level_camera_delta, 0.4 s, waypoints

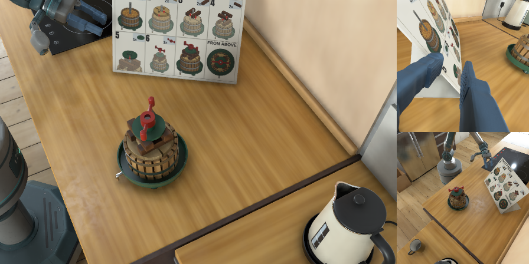R -307 1006 1111, 90 37 -24, -30 11 -95, 32. Base. Camera 1166, 1 81 58, 100 -1 0

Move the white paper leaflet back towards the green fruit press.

R500515528447482501500 B500500500
